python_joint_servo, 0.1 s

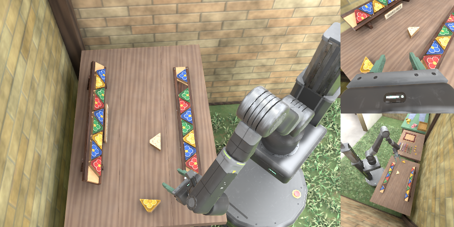R joints 4 48 91 113 -64 133, 492 -190 79, -4 -83 -56, -100 4 1, 68. Torso joints 420. Base. Camera 845 130 1264, -39 -37 -84, -68 73 0
arm.servo_j([0.071, 0.832, 1.590, 1.973, -1.122, 2.313])
arm.gripper.move(0.068)
torso.move(0.420)
base.move(0.000, 0.000, 0.000)

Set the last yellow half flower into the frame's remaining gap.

arm.servo_j([0.062, 0.823, 1.600, 1.876, -1.018, 2.278])
